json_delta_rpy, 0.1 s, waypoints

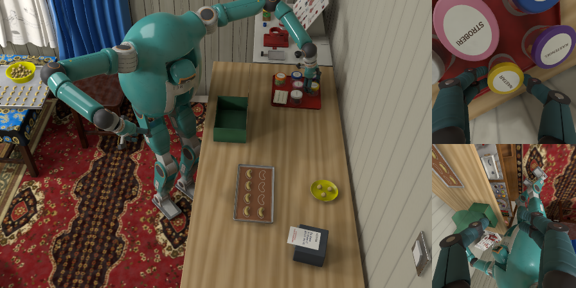R 335 -381 252, -3 61 -79, -79 -50 -36, 52, tips 0 -35 146, 12 34 147, -12 34 147. L 458 578 50, 12 20 -97, -14 97 18, 55, tips 0 38 146, 12 -35 147, -12 -32 147. Base. Camera 1522 -1065 1573, -52 47 -71, 68 74 0

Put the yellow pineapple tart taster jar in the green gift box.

{"right": {"position": {"x": -0.5, "y": -0.9, "z": 0.4}, "rotation": {"roll": 0.1, "pitch": 0.0, "yaw": 0.7}, "thumb": {"thumb_x": 0.0, "thumb_y": -0.3, "thumb_z": 0.0}, "index": {"index_x": 0.0, "index_y": 0.6, "index_z": -0.1}, "middle": {"middle_x": 0.0, "middle_y": 0.6, "middle_z": -0.1}}, "left": {"position": {"x": 0.0, "y": 0.0, "z": 2.0}, "rotation": {"roll": 0.2, "pitch": -0.1, "yaw": -0.2}, "grip": 0.30, "thumb": {"thumb_x": 0.0, "thumb_y": -12.1, "thumb_z": -1.6}, "index": {"index_x": 0.0, "index_y": 7.5, "index_z": -1.0}, "middle": {"middle_x": 0.0, "middle_y": 7.2, "middle_z": -1.2}}, "base": {"forward": 0.1, "left": -0.1, "turn_left": -0.1}}
